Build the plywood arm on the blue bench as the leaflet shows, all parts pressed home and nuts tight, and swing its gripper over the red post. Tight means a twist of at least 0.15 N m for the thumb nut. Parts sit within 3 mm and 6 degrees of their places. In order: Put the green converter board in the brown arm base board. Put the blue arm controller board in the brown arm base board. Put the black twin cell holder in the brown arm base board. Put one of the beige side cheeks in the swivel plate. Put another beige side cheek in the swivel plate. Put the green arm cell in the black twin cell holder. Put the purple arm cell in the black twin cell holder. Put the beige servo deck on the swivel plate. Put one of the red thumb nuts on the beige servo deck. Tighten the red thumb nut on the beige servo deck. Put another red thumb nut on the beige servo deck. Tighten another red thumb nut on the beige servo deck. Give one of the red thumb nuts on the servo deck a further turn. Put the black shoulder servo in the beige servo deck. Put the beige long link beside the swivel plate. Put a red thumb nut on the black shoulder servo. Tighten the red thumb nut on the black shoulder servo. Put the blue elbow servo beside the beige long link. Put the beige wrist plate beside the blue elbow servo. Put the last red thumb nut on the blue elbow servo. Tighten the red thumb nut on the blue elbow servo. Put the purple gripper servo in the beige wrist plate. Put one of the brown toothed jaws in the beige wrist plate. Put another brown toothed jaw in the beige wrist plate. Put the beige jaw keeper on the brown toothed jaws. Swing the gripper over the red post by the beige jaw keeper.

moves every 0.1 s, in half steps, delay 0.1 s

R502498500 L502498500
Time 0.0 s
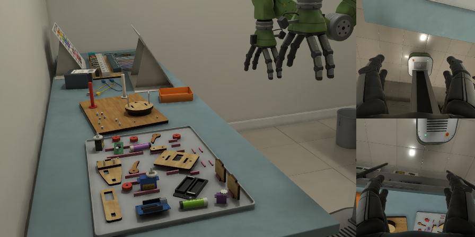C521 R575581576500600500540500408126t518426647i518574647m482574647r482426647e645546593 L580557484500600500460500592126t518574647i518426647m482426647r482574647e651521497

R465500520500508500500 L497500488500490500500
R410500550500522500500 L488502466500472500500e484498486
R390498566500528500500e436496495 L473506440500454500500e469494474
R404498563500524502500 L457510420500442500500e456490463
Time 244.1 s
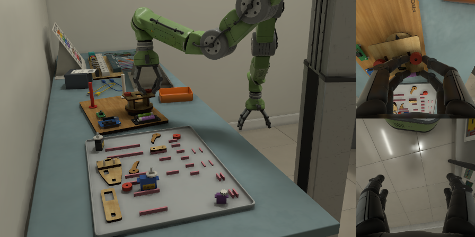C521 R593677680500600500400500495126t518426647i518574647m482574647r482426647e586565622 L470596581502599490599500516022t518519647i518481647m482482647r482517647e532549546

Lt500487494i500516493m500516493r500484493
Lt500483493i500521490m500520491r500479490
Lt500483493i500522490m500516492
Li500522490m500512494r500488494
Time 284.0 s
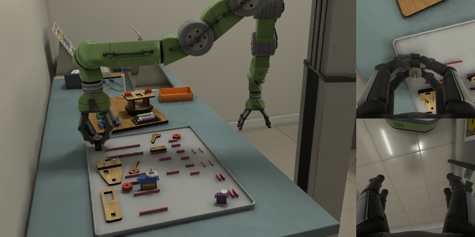C521 R593677680500600500400500495126t518426647i518574647m482574647r482426647e586564622 L435612509499600500600501502015t518515646i518484646m482484647r482515647e512539513

hold
L503494499
L503490499
L502484501
L502478501
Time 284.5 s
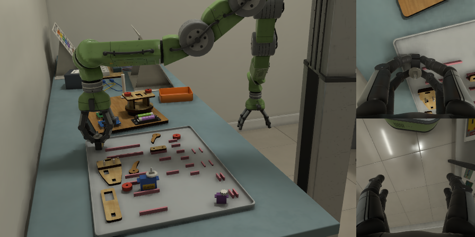C521 R593677680500600500400500495126t518426647i518574647m482574647r482426647e586564622 L435611509499600500600501502015t518515646i518484646m482484646r482515647e512539513

L503464499
L503454499
L503466499
hold
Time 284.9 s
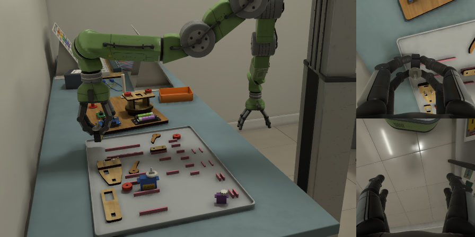C521 R593677680500600500400500495126t518426647i518574647m482574647r482426647e586564622 L435604510499600500600501502015t518515646i518484646m482484646r482515647e513540513

hold
hold
hold
L502466501
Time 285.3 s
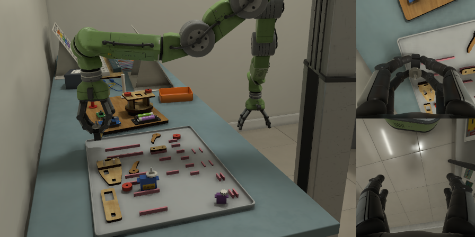C521 R593677680500600500400500495126t518426647i518574647m482574647r482426647e586564622 L435603510499600500600501502015t518515646i518484646m482484646r482515647e513539513

L505430504
L512408523
L520408544501506498500
L518438543501528498500
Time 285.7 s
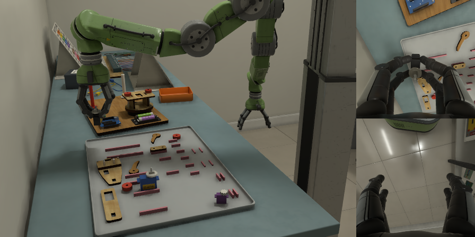C521 R593677680500600500400500495126t518426647i518574647m482574647r482426647e586564622 L437589513499600500600501501015t518515646i518484646m482484646r482515647e513539514

L515474535501554498500
L514494533499568497500
L516498538500570500500
L519498546500570500500
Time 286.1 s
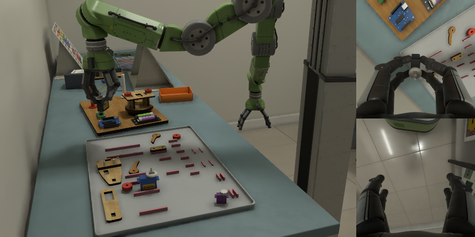C521 R593677680500600500400500495126t518426647i518574647m482574647r482426647e586564622 L440584521500600500593500463015t518515646i518484646m482484646r482515647e514539518

L524498554500570500500
L526498560500570500500
L526498560500570500500
L524498559500570500500e512510527
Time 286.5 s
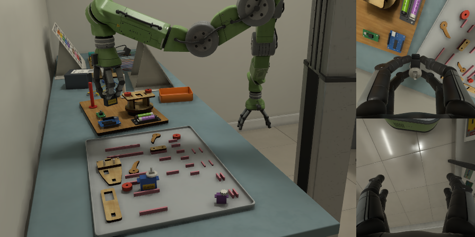C521 R593677680500600500400500495126t518426647i518574647m482574647r482426647e586564622 L444584533499600500562501422015t518515646i518484646m482484646r482515647e518541523

L524498559500570500500e512508527
L524498559500570500500e512504527
L526498560501570498500e511502525
L526500560501570498500
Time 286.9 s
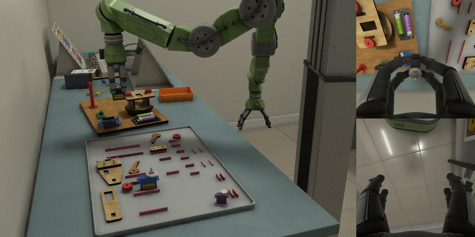C521 R593677680500600500400500495126t518426647i518574647m482574647r482426647e586564622 L449584546500600500515500401015t518515646i518484646m482484646r482515647e521543528

L524498559502568501500
L524498559502570501500
L525500557500570500500
L524498559500570500500
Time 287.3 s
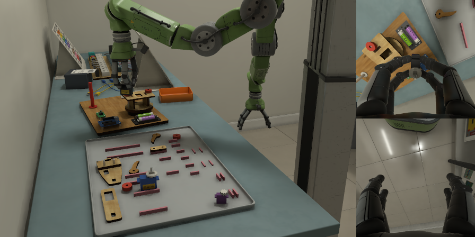C521 R593677680500600500400500495126t518426647i518574647m482574647r482426647e586564622 L454584559500600501464501407015t518515646i518484646m482484646r482515647e523543534

L525498557502568501500
L521500547502568501500
L516500533502568501500
L513498530500562500500
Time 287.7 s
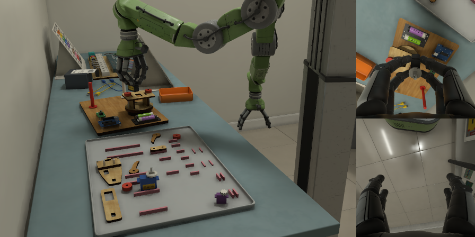C521 R593678680500600500400500495126t518426647i518574647m482574647r482426647e586564622 L458584570500600501423500436015t518515646i518484646m482484646r482515647e526543539

L516502533500550500500
L515514535502528501500
L516526533502510501500
L511528520
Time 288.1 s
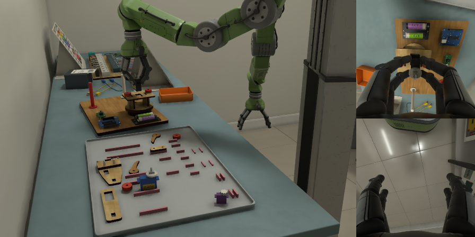C521 R593677680500600500400500495126t518426647i518574647m482574647r482426647e586564622 L461586577500600501408501461015t518515646i518484646m482484646r482515647e527542542

L505522504
L502512496
hold
hold
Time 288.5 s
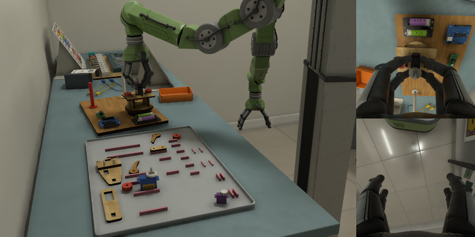C521 R593677680500600500400500495126t518426647i518574647m482574647r482426647e586564622 L461590579500600501408501461015t518515646i518484646m482484646r482515647e528544543

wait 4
L502498496
hold
L502498496
hold
hold
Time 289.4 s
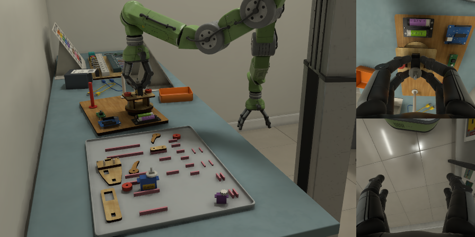C521 R593677680500600500400500495126t518426647i518574647m482574647r482426647e586564622 L461590579500600501408501461015t518515646i518484646m482484646r482515647e528544543

L502500496499502502500
L500500496
L499502497
L501502498
L503504499
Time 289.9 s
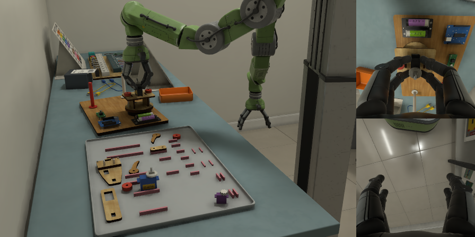C521 R593677680500600500400500495126t518426647i518574647m482574647r482426647e586564622 L461591579499600501407500462015t518515646i518484646m482484646r482515647e528544543

L503504499
L501506498
L502506496
hold
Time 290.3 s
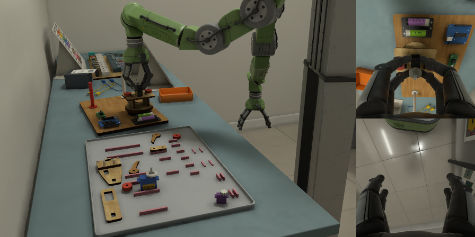C521 R593677680500600500400500495126t518426647i518574647m482574647r482426647e586564622 L461592579499600501407500462015t518515646i518484646m482484646r482515647e528544543

hold
L502500496
hold
hold
L502504496
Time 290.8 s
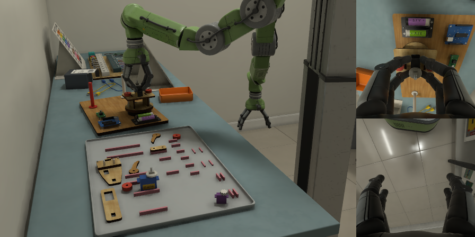C521 R593677680500600500400500495126t518426647i518574647m482574647r482426647e586564622 L461593579500600501407500462015t518515646i518484646m482484646r482515647e528545543

L502510496
L502514496
L501514498
L502514496
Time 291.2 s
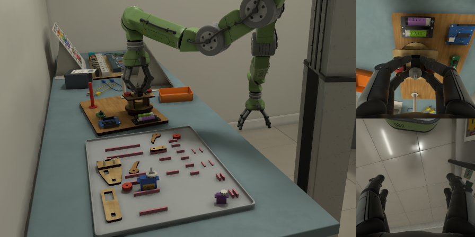C521 R593678680500600500400500495126t518426647i518574647m482574647r482426647e586564622 L461595579500600501407500462015t518515646i518484646m482484646r482515647e528545542

L502512496
L502508496
hold
L502500496
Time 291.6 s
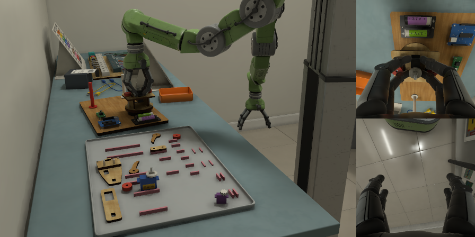C521 R593678680500600500400500495126t518426647i518574647m482574647r482426647e586564622 L461597579499600501407500462015t518515646i518484646m482484646r482515647e529546542

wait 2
Lt500495498i500508497m500509497r500490496
L502498496t500501500i500501500m500501500r500499500
Li500499500m500499500r500501500
L503498499t500502500i500499500m500499500r500502500
L503490499t500502500i500498500m500498500r500503500
L503478497t500503500i500498500m500497500r500503500
L502472496t500503500i500497500m500496500r500504500
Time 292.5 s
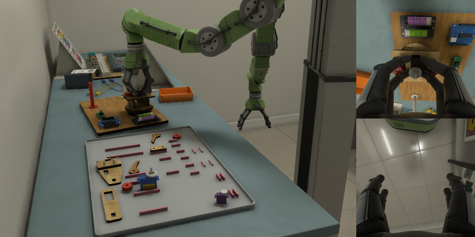C521 R593677680500600500400500495126t518426647i518574647m482574647r482426647e586565622 L461597579499600501407500462020t518518646i518482646m482482647r482517647e529546542

L502472496t500501500i500499500
L505480489r500501500
L511488481t500501500i500499500r500502500
L510494478
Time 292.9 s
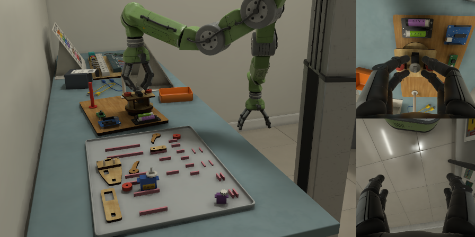C521 R593677680500600500400500495126t518426647i518574647m482574647r482426647e586564622 L461592578499600501407500462024t518520646i518480646m482479647r482521647e529545542

L508498482
L505500489t500501501i500499501
L502500495498500499500
Li500499500r500500499
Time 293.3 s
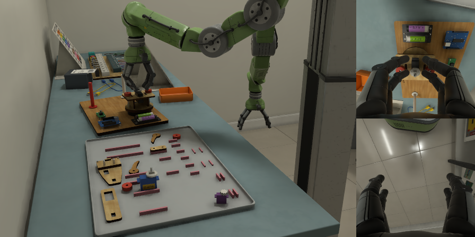C521 R593677680500600500400500495126t518426647i518574647m482574647r482426647e586564622 L463591575499600501407500462026t518521646i518479646m482478647r482522647e530546540

hold
hold
hold
Lt500494500i500504500m500505500r500496500
hold
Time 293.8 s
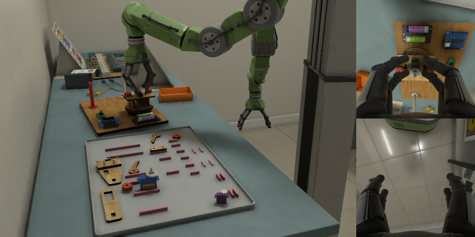C521 R593677680500600500400500495126t518426647i518574647m482574647r482426647e586564622 L463591575500600500407500462027t518522647i518478646m482478647r482522646e530546541

Lt500494500m500505500
Lt500494500i500504500m500505500r500496500
Lt500494500i500504500m500505500r500496500
Lt500494500i500504500m500505500r500496500
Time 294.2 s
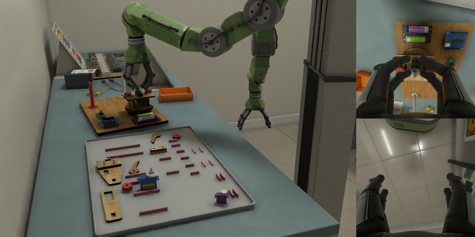C521 R593677680500600500400500495126t518426647i518574647m482574647r482426647e586564622 L463591575500600500407500462016t518514647i518482646m482484647r482518646e530546541

Lt500494500i500504500m500506500r500496500
Lt500494500i500504500m500506500r500496500
Li500504500m500506499r500496500
Li500505500m500506499r500496500
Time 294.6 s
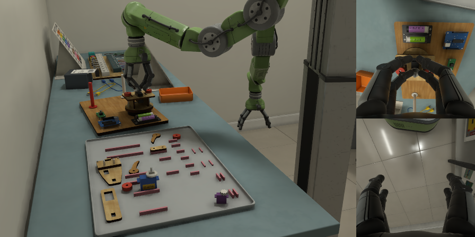C521 R593677680500600500400500495126t518426647i518574647m482574647r482426647e586564622 L463591575500600500407500462004t518507647i518487646m482490647r482513646e530546541

Li500505500m500504500r500495500
Li500505500r500495500
Li500505500r500495500
Lt501498499i500502499m500502499r500498499
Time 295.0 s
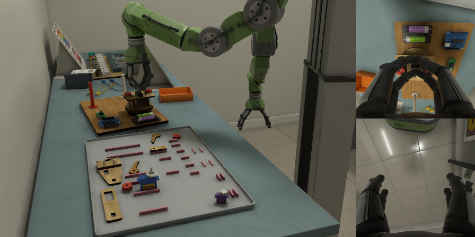C521 R593677680500600500400500495126t518426647i518574647m482574647r482426647e586564622 L463591575500600500407500462000t518505647i518491647m482495647r482509647e530546541

L503502499t501495497i500506497m500507497r500495497
L503506499t500495497i500505497m500506497
L501508498i500506498m500506498r500495498
L502508496
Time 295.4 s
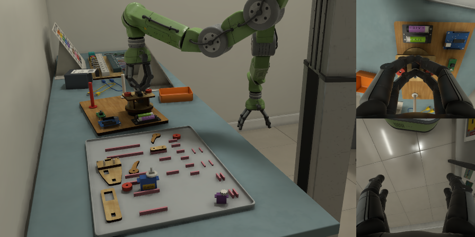C521 R593677680500600500400500495126t518426647i518574647m482574647r482426647e586564622 L463592575500600500407500462000t518504646i518492646m482496646r482508646e530546541

L501508498t500496499
L503510499m500505498
L503510499i500505498
Lt500496498
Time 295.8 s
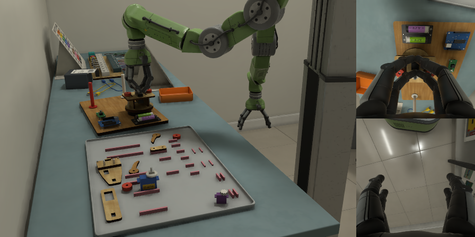C521 R593677680500600500400500495126t518426647i518574647m482574647r482426647e586564622 L463593574499600500407499462000t518505647i518492647m482496646r482508646e530546540

L502502501t500497498r500495498
L502492501m500504498
L500472500i500504498
L502450501
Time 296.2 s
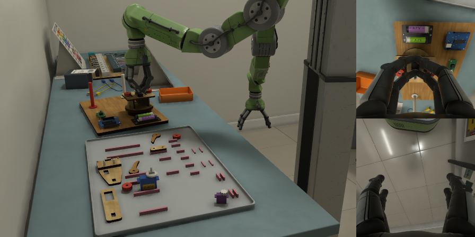C521 R593677680500600500400500495126t518426647i518574647m482574647r482426647e586565622 L463592575500600500407500462000t518505647i518492647m482496646r482508646e530546540

L503452499i500504498r500496498
L503476497
Lm500504498
hold
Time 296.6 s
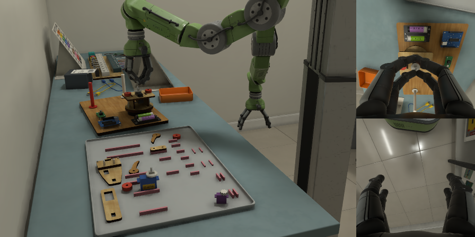C521 R593677680500600500400500495126t518426647i518574647m482574647r482426647e586565622 L463585575499600500407500462000t518505646i518492646m482496646r482508646e529544541

hold
Lt500497498i500504498
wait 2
Lt500501500i500501500m500500499r500499500
Lt500518505i500483505m500482505r500516505
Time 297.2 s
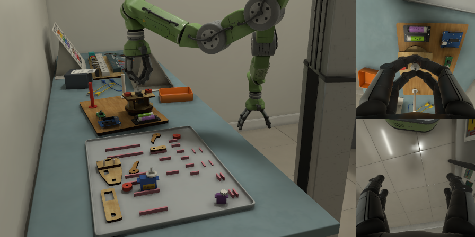C521 R593677680500600500400500495126t518426647i518574647m482574647r482426647e586564622 L463585575500600500407500462000t518505646i518492646m482496646r482508646e529543541

Lt500542508i500457507m500455507r500534507
Lt500560502i500449503m500447504r500557502
Lt500547497i500449496m500449497r500544499
Lt500530493i500467493m500465493r500537493
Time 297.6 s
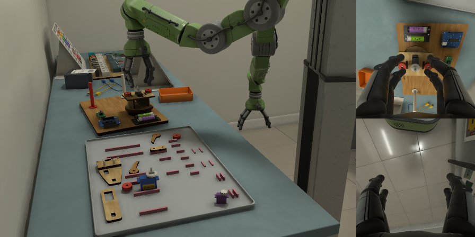C521 R593677680500600500400500495126t518426647i518574647m482574647r482426647e586564622 L463585575500600500407500462069t518543654i518458654m482460654r482538653e529543541

Lt500514495
Lr500511496
Lm500497499
Lm500500499r500500499
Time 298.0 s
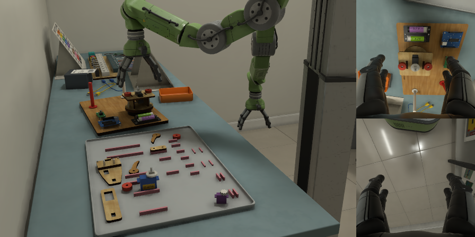C521 R593677680500600500400500495126t518426647i518574647m482574647r482426647e586564622 L463585575500600500407500462126t518574647i518426647m482426647r482574647e529543541

L502498481t500489500i500506500m500506500r500494500
L503498449t500486500i500511500m500512500r500488500
L501498415500502500500i500511500m500511500r500488500
L501498389t500492500i500510500m500510500r500489500
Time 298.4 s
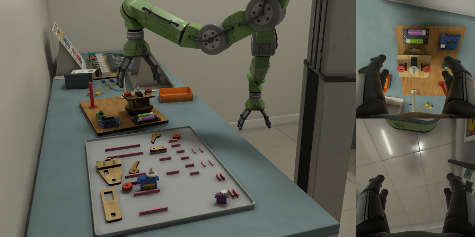C521 R593678680500600500400500495126t518426647i518574647m482574647r482426647e586564622 L463585570499600500407500462118t518566647i518432647m482432647r482568647e530544539

L499498375500502500500t500494500i500510500m500510500r500489500
L501500371500502500500t500495500i500511500m500511500r500488500
Re500502500 L501500371500502500500t500495500i500510500m500510500r500488500e515494447
L500500373498504499500t500494500i500510500m500510500r500489499
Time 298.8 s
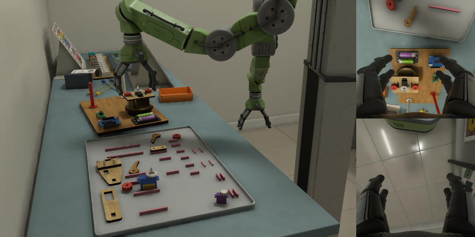C521 R593677680500600500400500495126t518426647i518574647m482574647r482426647e586564622 L462585546499600501407500464096t518557647i518445647m482445647r482554647e534547527

L500498373t500493500i500509498m500509498r500495500
L500498373498502499500t500492500i500504500m500504500r500496499
L500498373498502499500t500492499i500504499m500503499r500498499
L500498373t500501500i500505500m500505500r500494499
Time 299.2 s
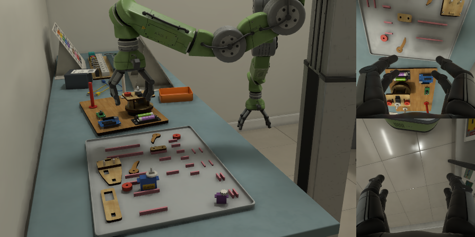C521 R593677680500600500400500495126t518426647i518574647m482574647r482426647e586565622 L462585519500600501406500466077t518549647i518455646m482456646r482545646e536545517

L500498373499502502500t500498500i500512498m500512498r500489499
L500498373499504502500i500500499m500501499r500501500
L502498374i500501500m500501500r500499500
L502498374498502499500t500493499i500505499m500505499r500495499
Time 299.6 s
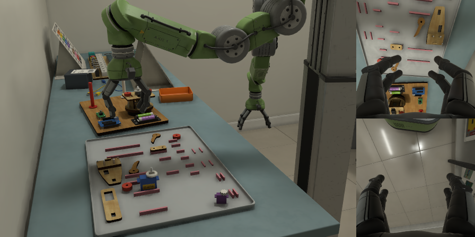C521 R593677680500600500400500495126t518426647i518574647m482574647r482426647e586565622 L462584492499600501405500468067t518546647i518463645m482463645r482537645e535543507

L501498376497502501500t500499500i500499500m500498500r500501500
L499498375497502501500t500499499i500496500m500496500r500505500
L500498373497502501500t500502499
L500496373497502501500m500496500r500504500
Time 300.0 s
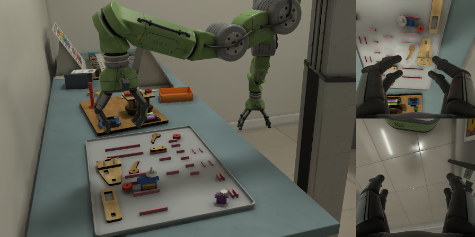C521 R593677680500600500400500495126t518426647i518574647m482574647r482426647e586565622 L462585465500600501405500469065t518542646i518461645m482461645r482539645e530539495

L501498376499502502500
L501500376499504502500
L500506397
L499516434
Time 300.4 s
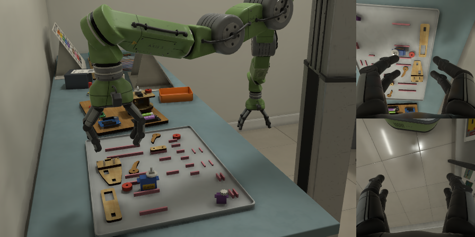C521 R593677680500600500400500495126t518426647i518574647m482574647r482426647e586565622 L462585438500600501404501471069t518543645i518458645m482458645r482542645e525531480

L500518470
hold
hold
hold
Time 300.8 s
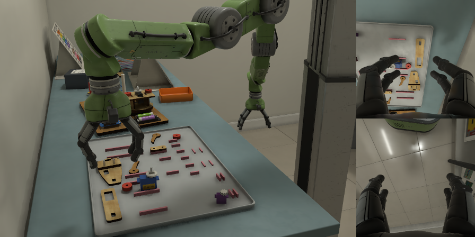C521 R593677679500600500400500495126t518426647i518574647m482574647r482426647e586565622 L462588428500600501404500472070t518543645i518458645m482457645r482542645e523528475

hold
hold
hold
L501500503
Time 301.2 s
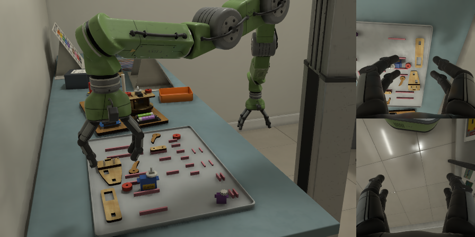C521 R593677680500600500400500495126t518426647i518574647m482574647r482426647e586565622 L461588429499600500404500472070t518543645i518458645m482457645r482542645e523528475

hold
hold
L501496503
hold
hold
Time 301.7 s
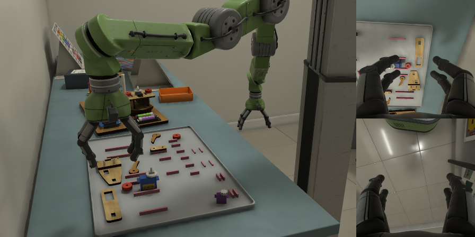C521 R593677680500600500400500495126t518426647i518574647m482574647r482426647e586565622 L461588429499600500404500472070t518543645i518458645m482457645r482542645e523528475

R500510500e501506503 L504508502e500516500
R500526500e501522503 L504522502e500532500
R502540501e500536504 L502540501e500540500
R502550501e501542507 L500548500e500542500
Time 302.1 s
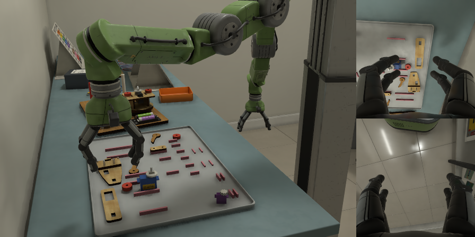C521 R593681679500600500400500495126t518426647i518574647m482574647r482426647e586567622 L461592429499600500404500472070t518543645i518458645m482457645r482542645e523531475

R502550501e499542506 L502546501e499544502
R502544501e500544500 L504542502e501544503
R501540503e501544498 L504540502e499542502
R502542501e500542500 L502540501e499542502
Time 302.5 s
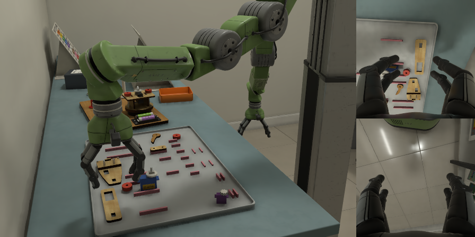C521 R593691680500600500400500495126t518426647i518574647m482574647r482426647e586576623 L461602429499600500404500472070t518543645i518458645m482457645r482542645e523540475

R502538501e499542497 L502534501e499540502
R502524501e498536490 L501522503e499534502
R500510500
hold
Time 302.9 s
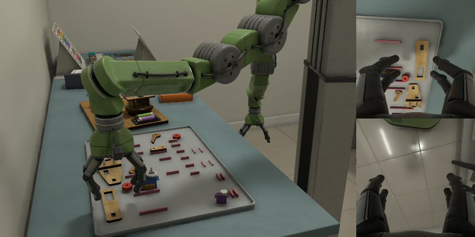C521 R593698680500600500400500495126t518426647i518574647m482574647r482426647e586584622 L461608429499600500404499472070t518543645i518458645m482457645r482542645e523549475

hold
hold
hold
L503510499
